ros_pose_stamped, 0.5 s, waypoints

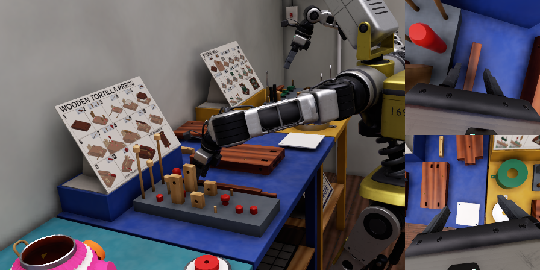R 498 -246 325, 41 24 -88, 50 -86 -1, 110. L 490 325 41, 41 11 -91, 27 -96 0, 52. Base. Camera -461 1233 643, 67 -67 -33, -72 -69 -9
right_pose: {position: {x: 0.4977, y: -0.2459, z: 0.3255}, orientation: {x: -0.937, y: -0.252, z: -0.234, w: 0.066}}
right_gripper: {position: 0.1100}
left_pose: {position: {x: 0.4900, y: 0.3254, z: 0.0409}, orientation: {x: -0.967, y: -0.131, z: -0.215, w: 0.029}}
left_gripper: {position: 0.0516}
base: {forward: 0.0000, left: 0.0000, turn_left: 0.000}

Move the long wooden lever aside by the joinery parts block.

right_pose: {position: {x: 0.4976, y: -0.2460, z: 0.3251}, orientation: {x: -0.937, y: -0.252, z: -0.234, w: 0.066}}
left_pose: {position: {x: 0.4929, y: 0.3265, z: 0.0212}, orientation: {x: -0.967, y: -0.130, z: -0.216, w: 0.028}}
